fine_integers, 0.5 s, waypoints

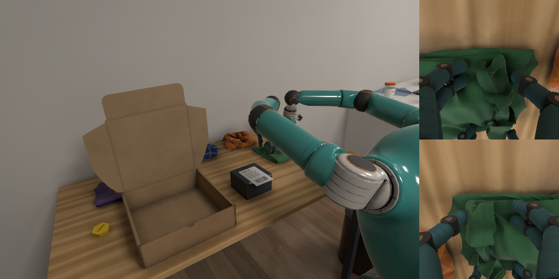R 650 -130 842, 18 0 -98, -98 8 -18, 58, tips 0 -39 145, 12 37 147, -12 37 147. L 651 -3 839, 17 -1 -99, 98 -9 17, 58, tips 0 38 145, 12 -37 147, -12 -37 147. Base. Camera -165 726 1362, 82 -42 -39, -49 -87 -9
65024,-12993,84213,-20445,22061,-1883,5825,0,-3857,14525,1152,3685,14663,-1151,3673,14659,65060,-295,83950,22270,20380,1822,5767,0,3813,14546,1152,-3668,14676,-1152,-3658,14680,0,0,0

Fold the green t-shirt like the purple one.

71296,-12867,88645,-19923,21461,-2741,5843,0,-3848,14530,1151,3686,14680,-1152,3738,14658,71338,-969,88271,21677,19812,2944,5851,0,3805,14551,1152,-3715,14673,-1152,-3702,14681,7,-1,-1
